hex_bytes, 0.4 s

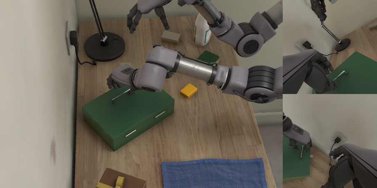R 21 1003 1206, 0 100 0, -100 0 -7, 96, tips 15 -12 123, 26 105 124, 5 106 125, -16 106 122, -40 102 103. L -58 1141 1062, -18 97 14, 57 22 -79, 27, tips 15 -25 125, 22 -67 126, 5 -67 126, -13 -68 122, -33 -69 109. Camera 1262, 0 74 67, 100 0 0

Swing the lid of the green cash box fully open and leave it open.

8008008008008008000008008008008008008008008008008008008008008008008008029577FD7F0802E818017AF7FC7F285D80180085E80180684D80080E84A801
